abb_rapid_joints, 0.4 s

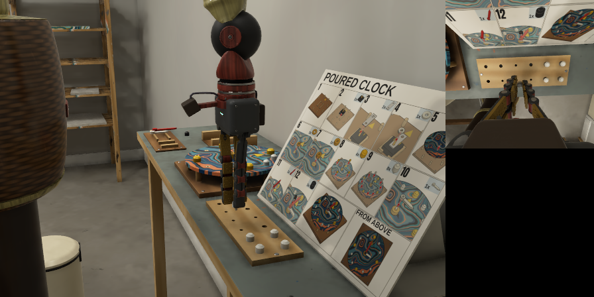R joints 34 39 44 80 0 17 -33, 476 -297 63, 0 0 -100, -1 -100 0, 12. Torso joints 472. Base. Camera 200 -1029 369, 31 91 -27, 95 -32 -1
MoveAbsJ [33.7,38.6,43.9,80.3,-0.1,16.6,-32.8], vmax, fine, tool0;
g_MoveTo 11.8;
Set_torso [472.2];
Set_base [0.0,0.0,0.0];

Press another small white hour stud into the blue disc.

MoveAbsJ [24.3,33.3,46.3,86.3,0.6,13.8,-24.1], vmax, fine, tool0;
g_MoveTo 0.5;
Set_base [0.0,0.1,0.0];
